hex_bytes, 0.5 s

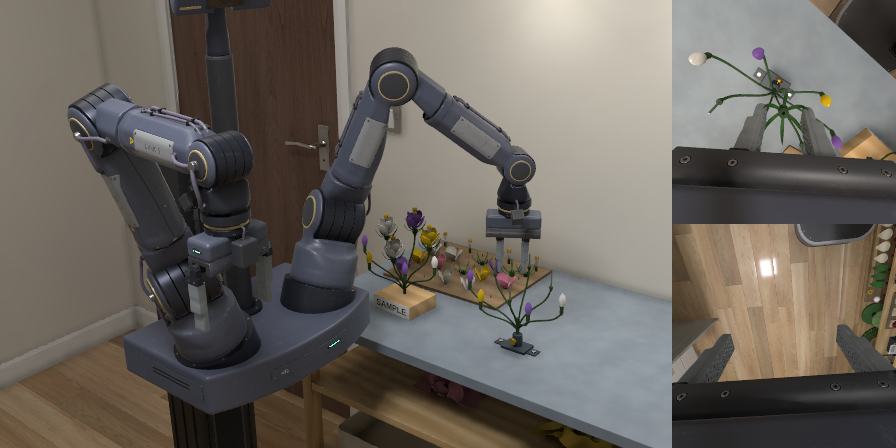R -170 558 1127, 0 100 0, 67 0 74, 110. L 341 759 1679, 0 100 0, -98 0 20, 36. Base. Camera 973, -1 36 93, 100 4 0

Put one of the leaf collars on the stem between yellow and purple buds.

8058037FE8008008000008007F985B800800800ACF800800800
